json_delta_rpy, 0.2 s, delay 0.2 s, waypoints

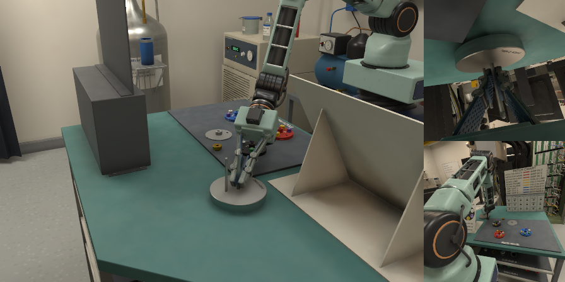R 702 214 50, 64 55 -53, -66 75 -1, 7. Base. Camera 1083 847 470, -40 -82 -41, -90 44 0

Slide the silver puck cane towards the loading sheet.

{"arm": {"position": {"x": -10.8, "y": 7.6, "z": 0.0}, "rotation": {"roll": -0.1, "pitch": -0.2, "yaw": 0.5}, "grip": 0.00}, "base": {"forward": 0.5, "left": 0.5, "turn_left": 0.0}}
